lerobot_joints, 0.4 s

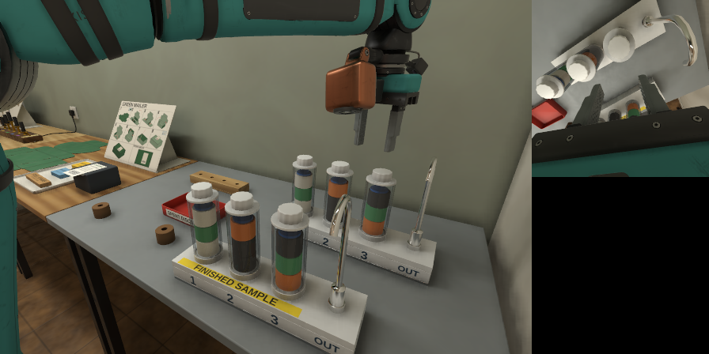R joints 36 9 78 0 93 169, 617 -398 270, 0 0 -100, -42 -91 0, 52. Camera 83 -430 396, 83 41 -37, 44 -90 -1
{"j1.pos": 35.6, "j2.pos": 8.8, "j3.pos": 77.9, "j4.pos": 0.1, "j5.pos": 93.1, "j6.pos": 169.3, "grip.pos": 48}

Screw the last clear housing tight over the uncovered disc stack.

{"j1.pos": 35.7, "j2.pos": 3.5, "j3.pos": 81.2, "j4.pos": 0.1, "j5.pos": 95.3, "j6.pos": 169.2, "grip.pos": 48}
